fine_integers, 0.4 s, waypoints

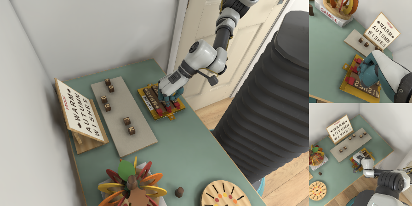R 258 -376 45, 0 0 -100, 86 -50 0, 0, tips 21 44 80, 17 49 125, 6 44 74, -10 40 66, -22 39 60. Base. Camera 686 -212 597, -56 -29 -78, -55 83 8
25841,-37596,4479,-27203,-15637,-30,0,2129,4376,8035,1702,4879,12485,606,4370,7441,-993,4031,6595,-2230,3851,6008,0,0,0

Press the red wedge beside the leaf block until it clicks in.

29026,-39488,5174,-27208,-15642,-11,0,2127,4390,8034,1676,4759,12437,631,4370,7481,-1008,3998,6629,-2207,3858,6016,-2,-25,-5
